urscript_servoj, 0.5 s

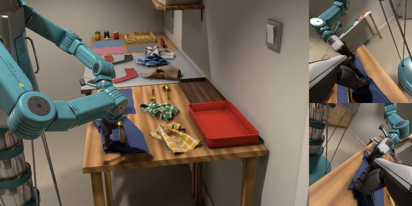R joints 35 37 -56 94 78 -63 -56, 371 -122 35, -5 0 -100, -4 100 0, 0, tips 15 37 125, 17 50 125, 6 45 63. L joints 52 30 -83 93 75 -46 -33, 365 28 36, -5 0 -100, -3 100 0, 0, tips 16 -40 125, 17 -54 126, 6 -45 62. Torso joints 388. Base. Camera 347 -1220 603, 17 92 -37, 98 -19 -3
servoj([0.6120, 0.6517, -0.9830, 1.6335, 1.3688, -1.0950, -0.9796]) # right
rq_move(255) # right
set_thumb([0.015, 0.037, 0.125]) # right
set_index([0.017, 0.050, 0.125]) # right
set_middle([0.006, 0.045, 0.063]) # right
servoj([0.9153, 0.5223, -1.4573, 1.6245, 1.3156, -0.8039, -0.5750]) # left
rq_move(255) # left
set_thumb([0.016, -0.040, 0.125]) # left
set_index([0.017, -0.054, 0.126]) # left
set_middle([0.006, -0.045, 0.062]) # left
set_torso([0.388])
set_base([0.000, 0.000, 0.0000])

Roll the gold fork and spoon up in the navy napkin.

servoj([0.5597, 0.6719, -0.9934, 1.6762, 1.3082, -1.0245, -0.9826]) # right
set_thumb([0.017, 0.060, 0.116]) # right
set_index([0.021, 0.030, 0.116]) # right
servoj([0.8878, 0.5458, -1.5038, 1.6788, 1.1866, -0.7331, -0.5026]) # left
set_thumb([0.017, -0.062, 0.116]) # left
set_index([0.020, -0.031, 0.117]) # left
set_middle([0.006, -0.045, 0.063]) # left
